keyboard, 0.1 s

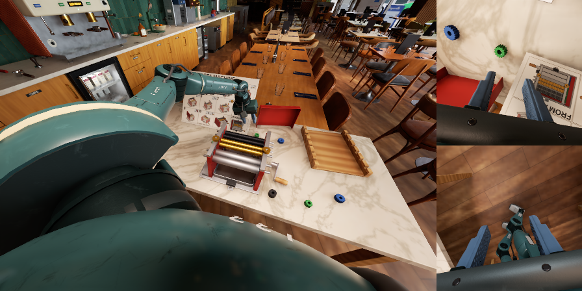R 451 314 -248, -2 100 -2, -23 -3 -97, 59. L 163 461 624, 37 92 14, -89 31 34, 41. Base. Head 48 46. Camera 567, 0 72 69, 100 0 0

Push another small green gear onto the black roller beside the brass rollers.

L> d13 f8 s10 i2 q1 j5
